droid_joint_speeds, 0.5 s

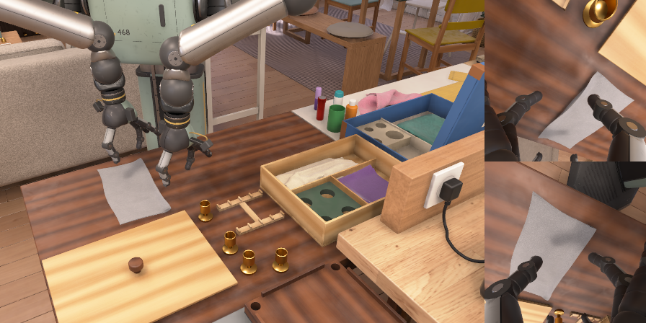R joints 106 14 -113 131 -62 -5 50, 345 -13 873, 5 10 -99, -89 45 0, 66, tips 0 -43 145, 23 103 129, 0 41 147, -23 102 129. L joints 111 35 -123 121 -60 7 -35, 435 147 875, -4 -8 -100, 89 -46 0, 65, tips 0 42 145, 23 -103 129, 0 -41 147, -23 -103 129. Torso joints 697. Base. Camera 1321 400 1505, -83 -8 -55, -10 99 0

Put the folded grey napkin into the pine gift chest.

[0.01, 0.26, -0.07, -0.12, 0.14, 0.09, -0.93, 0.48, 0.000, 0.000, 0.000, 0.000, 0.000, 0.000, 0.000, 0.000, 0.000, 0.000, 0.000, 0.000, -0.06, 0.04, 0.11, 0.13, 0.00, -0.10, 0.66, 0.48, 0.000, 0.000, 0.000, 0.000, 0.000, 0.000, 0.000, 0.000, 0.000, 0.000, 0.000, 0.000, 0.000, 0.000, 0.000, 0.000]
